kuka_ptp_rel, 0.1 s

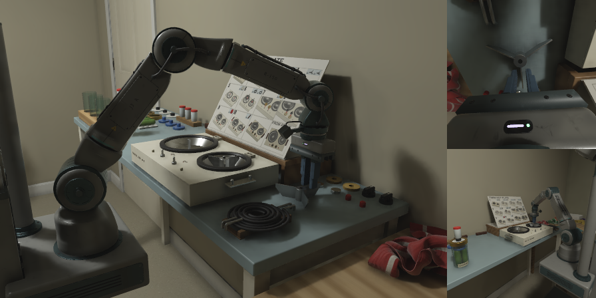R joints 17 32 -11 82 6 67 -30, 578 -228 42, -1 0 -100, -3 100 0, 18. Torso joints 379. Base. Camera -83 -899 412, 49 82 -29, 86 -51 0

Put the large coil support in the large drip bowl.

PTP_REL {A1 -0.09, A2 0.15, A3 0.03, A4 0.23, A5 0.02, A6 -0.38, A7 0.09}
